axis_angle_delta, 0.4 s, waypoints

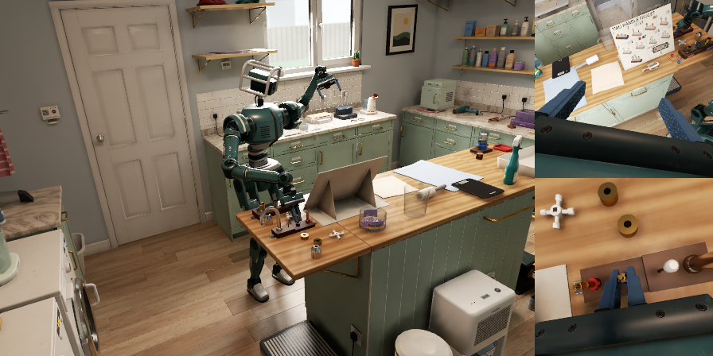R 638 -313 930, 51 -14 -85, -24 -97 1, 11. L 205 431 1379, 73 -37 -57, -63 -69 -36, 110. Base. Camera 1794 -1426 1811, -72 58 -38, 65 76 -6

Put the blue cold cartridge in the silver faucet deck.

right position: -6.2 -0.8 6.5; gripper: 0.0
left position: 0.0 0.0 0.0
base: 0.0 0.0 0.0
